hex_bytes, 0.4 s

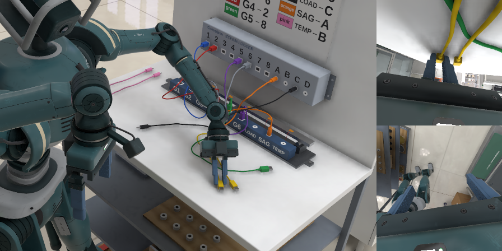R -115 679 763, 0 100 0, -24 0 -97, 110. L 188 1074 1289, 9 70 -71, 99 -1 11, 15. Base. Camera 1090, 5 56 82, 100 -8 0

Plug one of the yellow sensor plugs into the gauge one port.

8008008008008008000005C78025DD7FA8067D6FFF800800800
